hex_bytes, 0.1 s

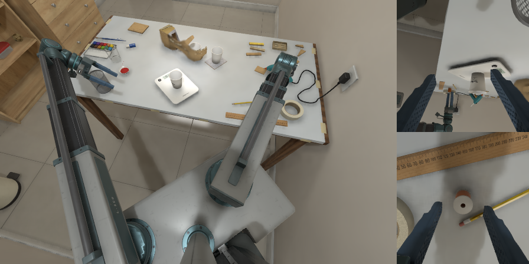R 328 680 517, 0 100 -1, -88 0 47, 60. L -412 601 589, 75 67 -2, -10 14 98, 80. Camera 727, 0 89 46, 100 0 0

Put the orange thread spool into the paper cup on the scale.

81B7FF8008008008003F0800800800800800800000
